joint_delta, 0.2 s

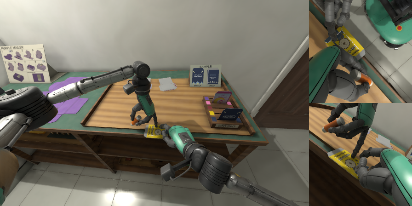R joints 50 37 -73 130 4 -57 65, 418 76 781, 21 38 -90, 82 44 37, 0, tips 33 78 95, 29 110 121, 6 40 64, -9 38 58, -22 37 54. L joints 89 50 -77 101 92 -101 -35, 450 224 827, -22 59 -78, 9 81 58, 12, tips 16 -32 124, 21 -59 127, 4 -58 126, -18 -138 105, -20 -37 55. Torso joints 159. Base. Head 18 29. Camera 189 28 1204, 69 27 -67, 30 -95 -7

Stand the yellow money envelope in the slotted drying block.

R467444469511363385537500t500500500i500500500m500500501r500500500l500500500 L501489490490493488503488t501489497i499508497m500505498r498500500l500501501 B500500500
